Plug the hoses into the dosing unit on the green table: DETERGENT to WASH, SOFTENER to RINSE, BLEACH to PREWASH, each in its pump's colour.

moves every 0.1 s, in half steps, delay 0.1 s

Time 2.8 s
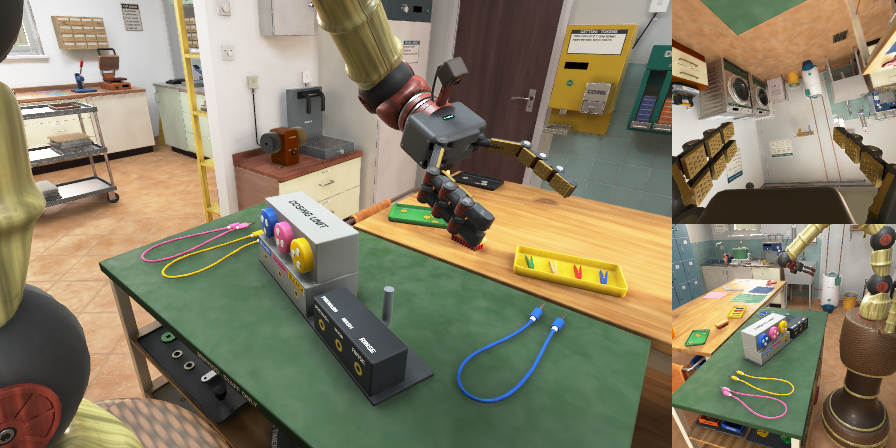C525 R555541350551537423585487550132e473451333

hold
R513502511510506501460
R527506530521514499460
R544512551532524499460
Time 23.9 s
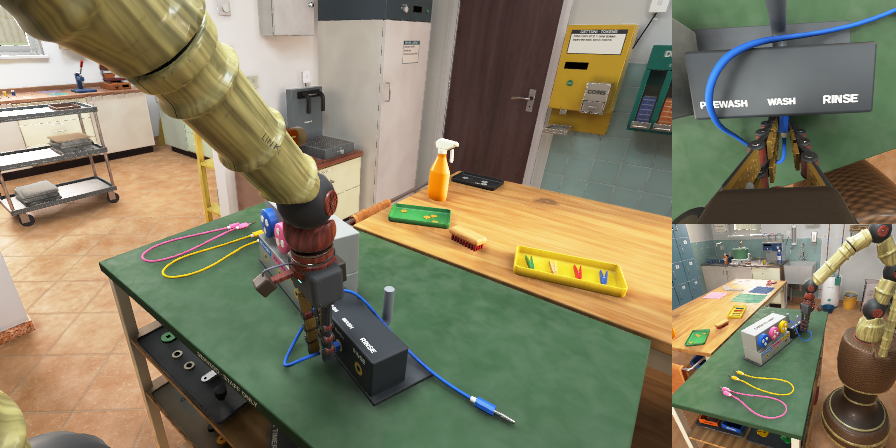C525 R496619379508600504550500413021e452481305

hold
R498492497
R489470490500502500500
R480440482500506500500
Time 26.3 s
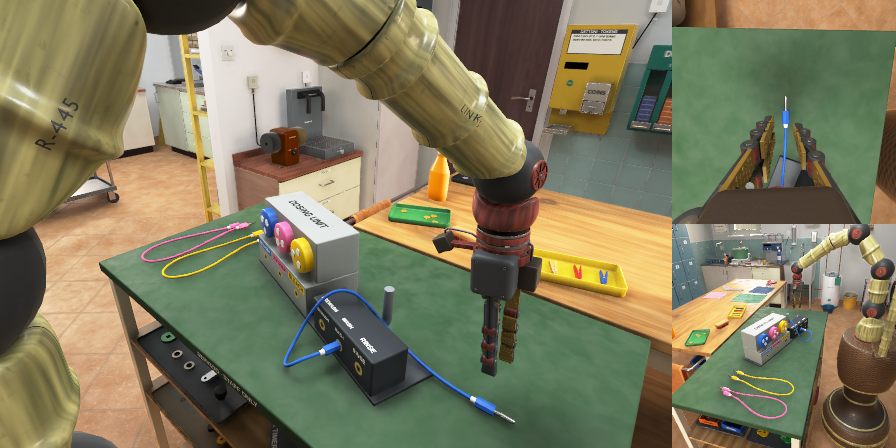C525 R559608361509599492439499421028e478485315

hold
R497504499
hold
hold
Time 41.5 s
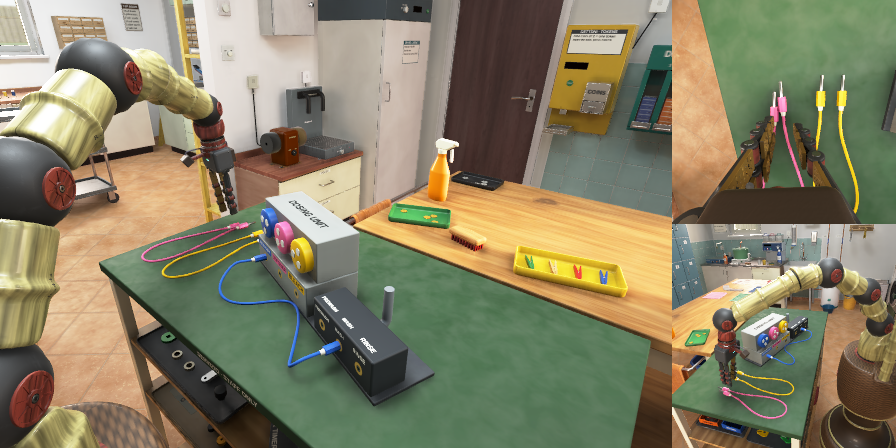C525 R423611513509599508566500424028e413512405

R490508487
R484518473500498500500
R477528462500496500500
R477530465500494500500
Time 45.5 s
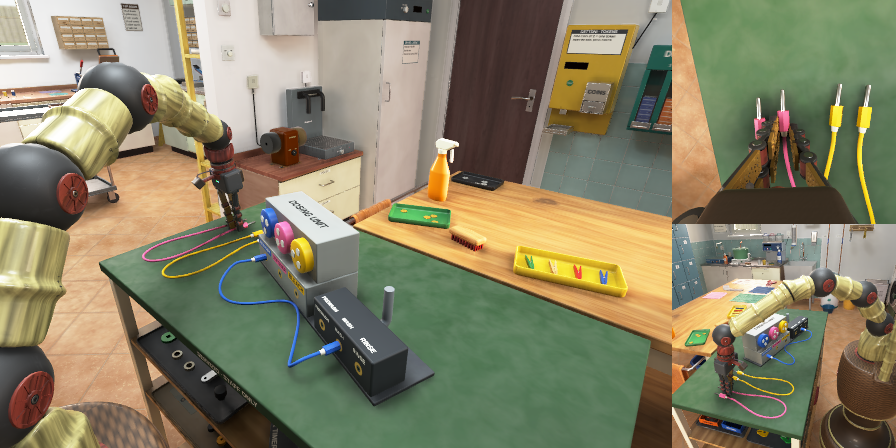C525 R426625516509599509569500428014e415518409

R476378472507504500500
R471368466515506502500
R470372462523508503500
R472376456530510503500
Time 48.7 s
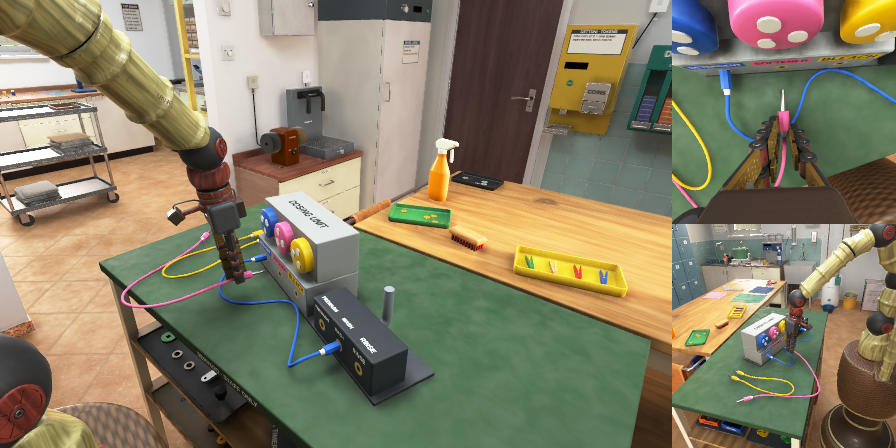C525 R449616428511599506550500414014e417482345

Re502504508
R501496497
hold
hold
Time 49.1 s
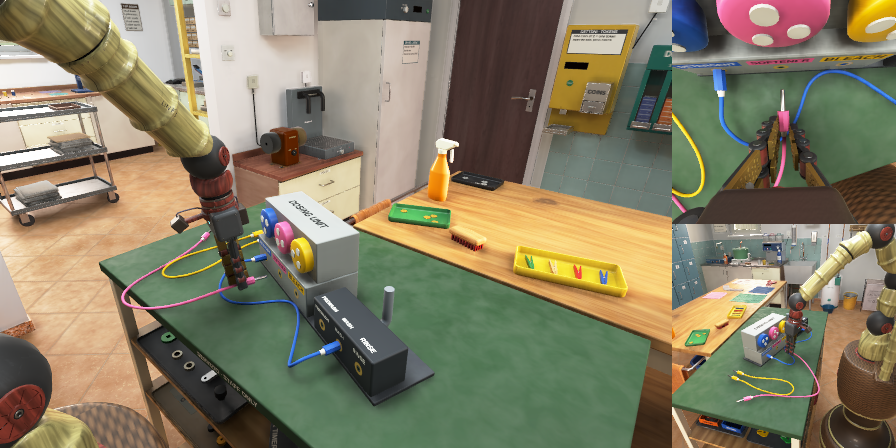C525 R449617428511599506551500414014e417482346

hold
hold
R496496498
hold
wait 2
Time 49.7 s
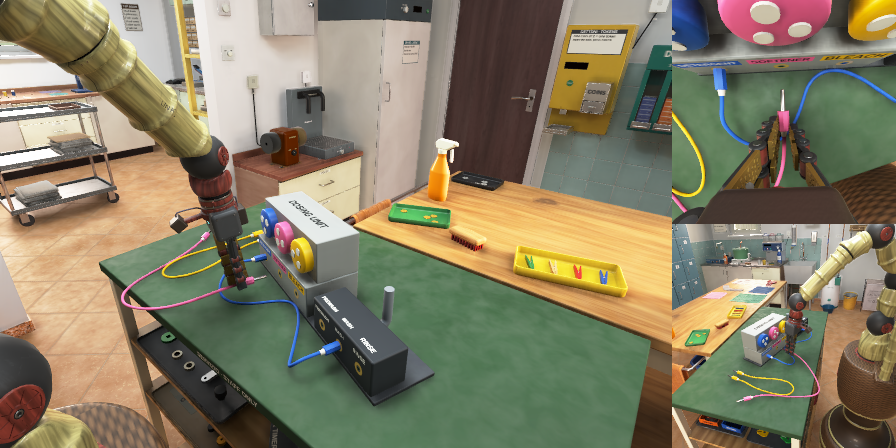C525 R449617428511599506551500414014e417482346

R508500502
R519504508502500499500
R522504510
R522502510502500496500
R522498510
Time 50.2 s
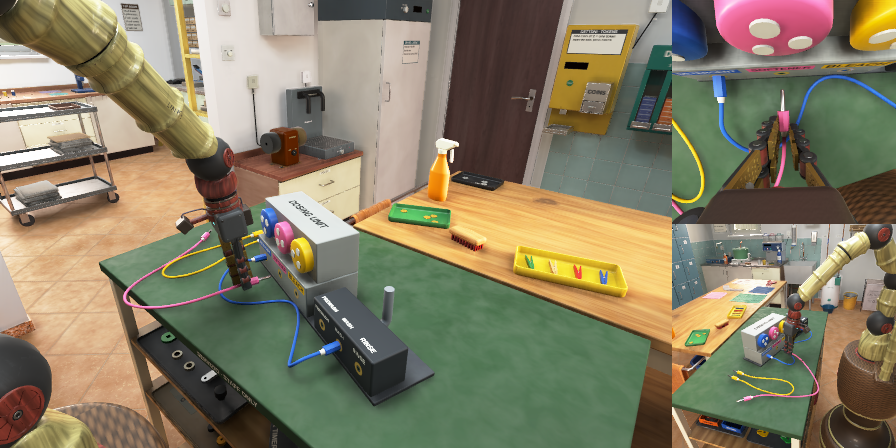C525 R452618430511599506551500414014e419483348

R521498508
R520496509
R517496509
R512496504
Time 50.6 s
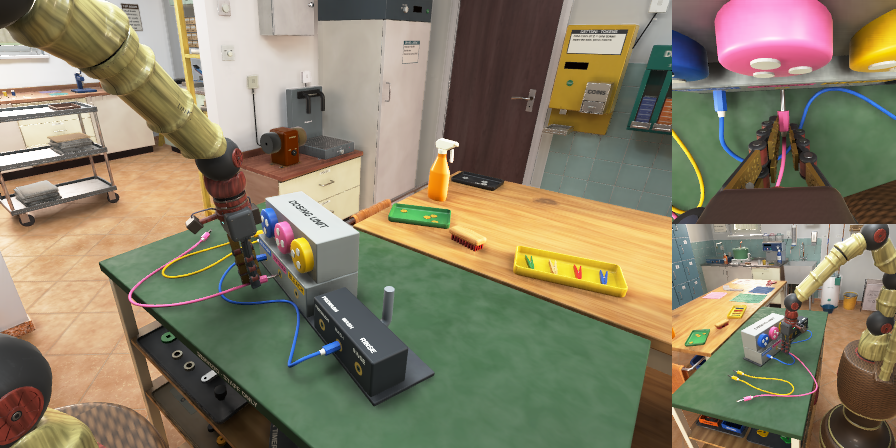C525 R456619433512599507551500414014e420484351

hold
hold
hold
hold
R508496502
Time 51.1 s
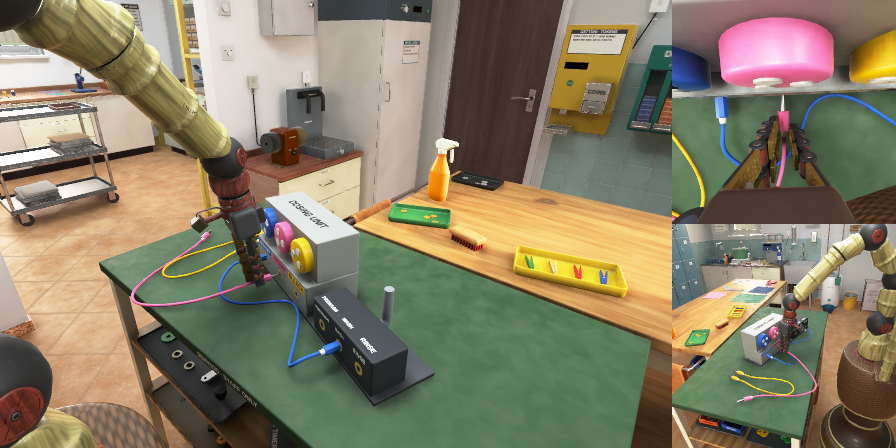C525 R457619433512599507551500414014e420484351

R520496509
R523496512
R525494511501500497500
R523494512
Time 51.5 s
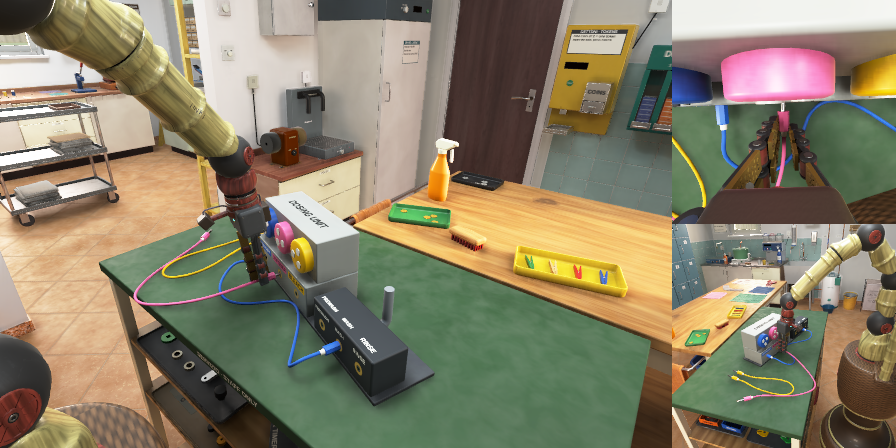C525 R460619435511599506551500414014e422485353

R526494512
R526494512504502495500
R520494509
R516494507
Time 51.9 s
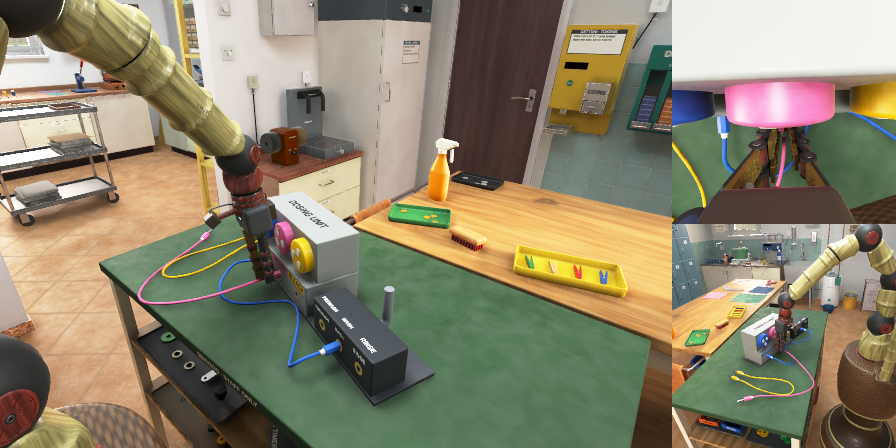C525 R462618436511599506552500414014e423485355

R519494508
hold
hold
R505496501
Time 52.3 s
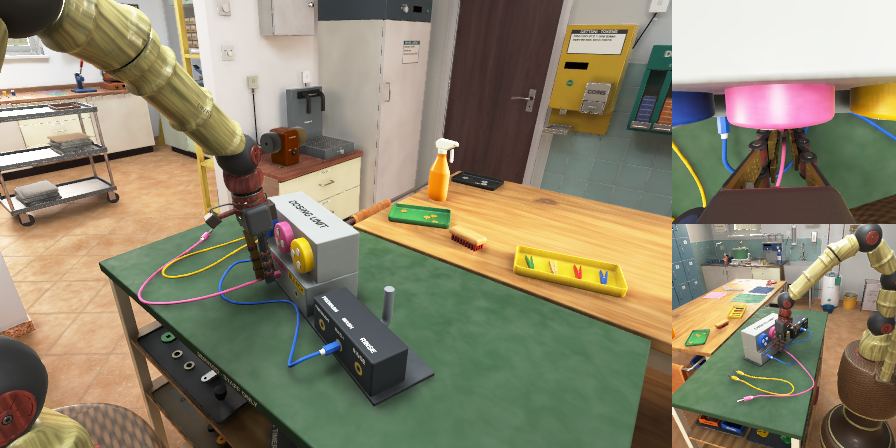C525 R462618436511599506552500414014e424485355

R498498497502502496500
R495498496
hold
R497498495
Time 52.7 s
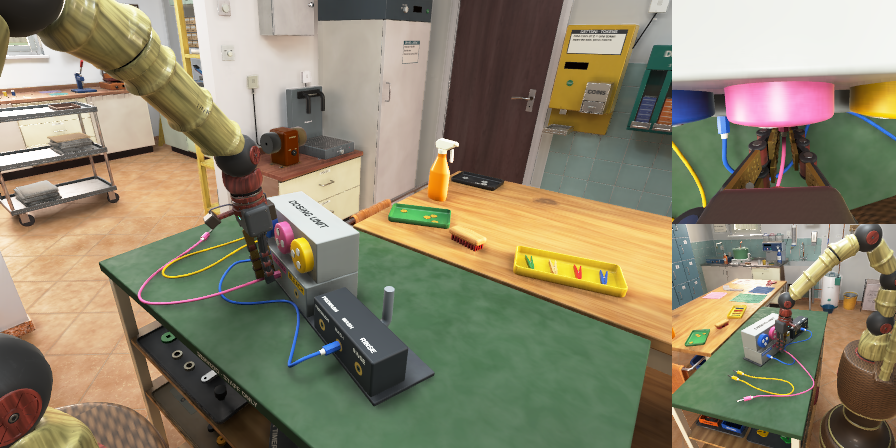C525 R462618436512599507552500414014e423485354

hold
hold
R497498495500502500514
hold
hold
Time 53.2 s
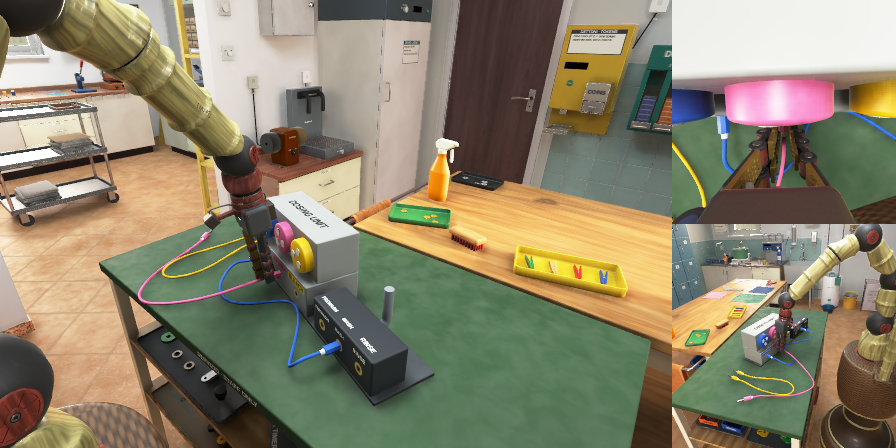C525 R462618436512599507551500414014e423485354

hold
hold
hold
hold
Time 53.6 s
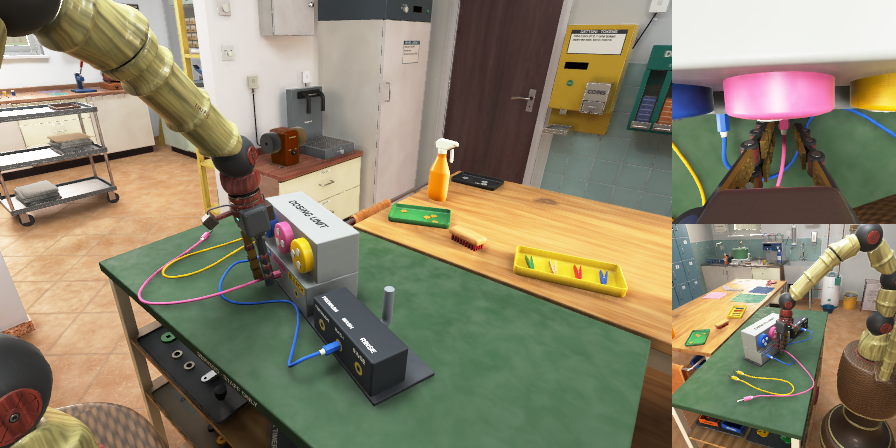C525 R462619436512599507551500414028e422485354

hold
R493484497
R479460496502496499500
R457434507508490498500
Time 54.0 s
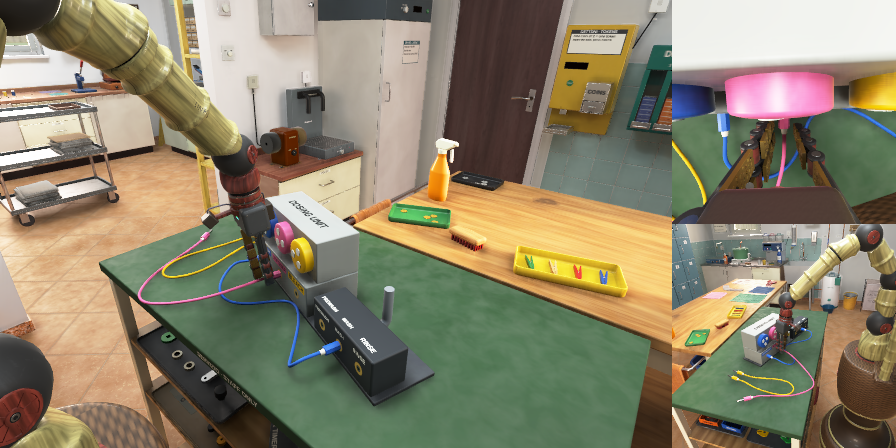C525 R460616436512599507552500414028e421484352

R436420526518480494500
R428422543530474492500
R431438553539472488500
R438458556546470487500
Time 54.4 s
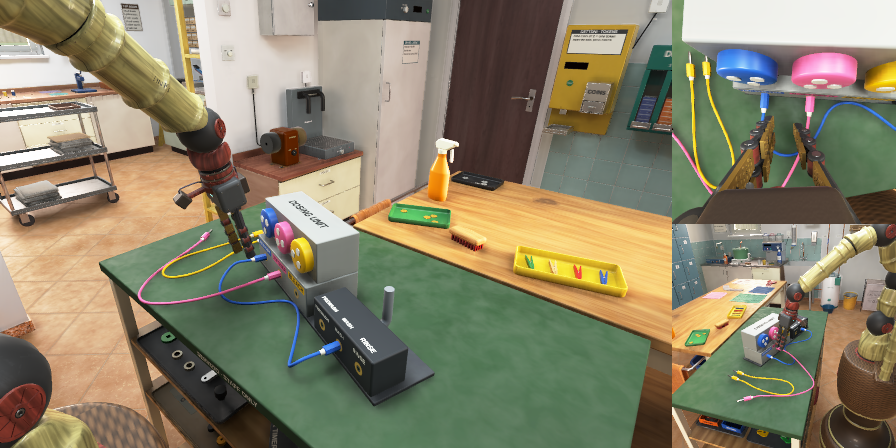C525 R445601445516594531567513427028e414480338

R437470563546468487500
R433476575538466489500
R425482589522462489500
R424490599501462490500
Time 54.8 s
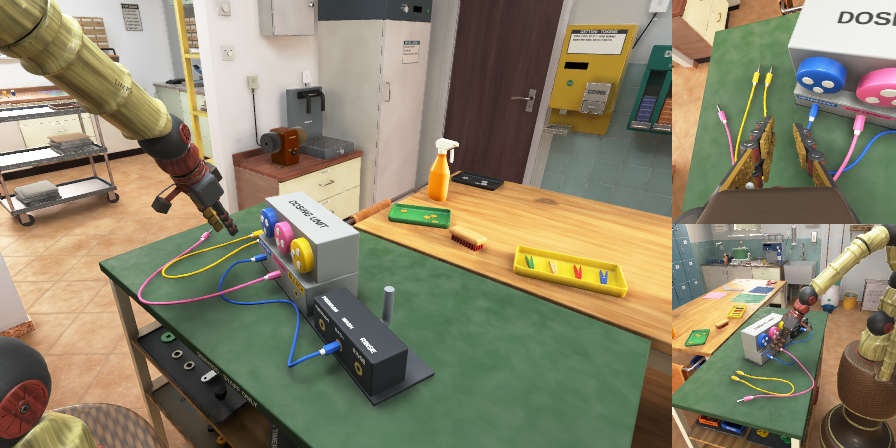C525 R434597458513584553581521446028e411481336

R423498602483462491500
R429504596469466495500
R436510585458470500500
R440518580453474500500
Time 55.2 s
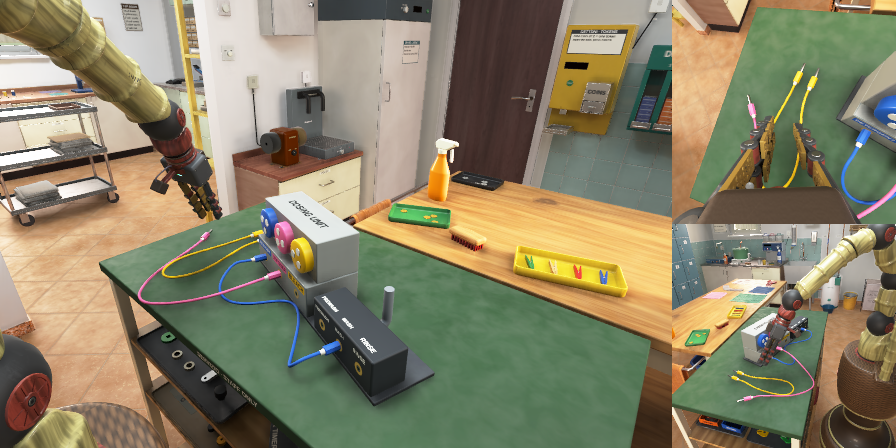C525 R419598478506592538593508464028e411484359

R439528581455474499500
R440538575465476500500
R448546561479480501500
R464544540491486501500
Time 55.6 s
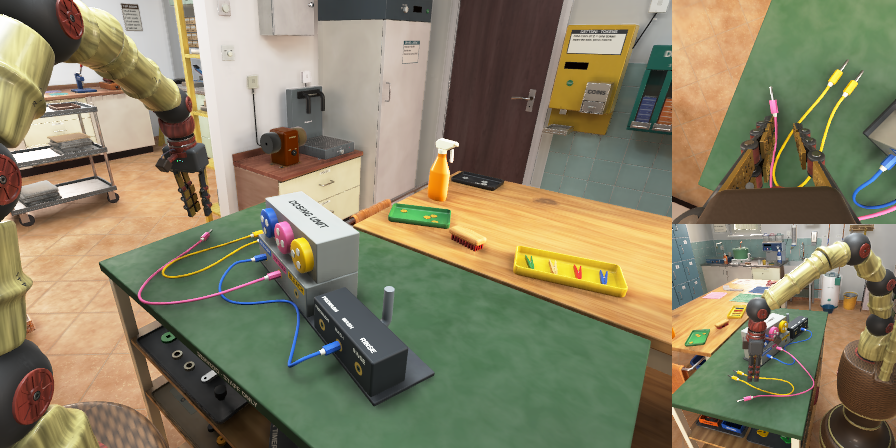C525 R407606494503599513598500478028e408496386

R479534519
R491520508
R498510501
hold
